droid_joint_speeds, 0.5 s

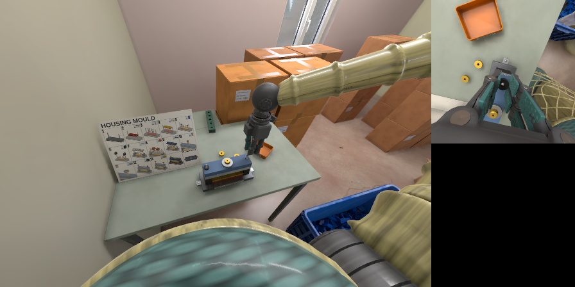R joints 153 53 29 138 111 65 -31, 490 -262 173, 0 0 -100, -100 -4 0, 19. Torso joints 574. Base. Head -13 46. Camera 128 -19 623, 68 -16 -72, -23 -97 0

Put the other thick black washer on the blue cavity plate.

[-0.02, 0.00, -0.01, 0.03, -0.04, -0.03, 0.02, 0.90, 0.000, 0.000, 0.000, 0.000, 0.00, 0.00]
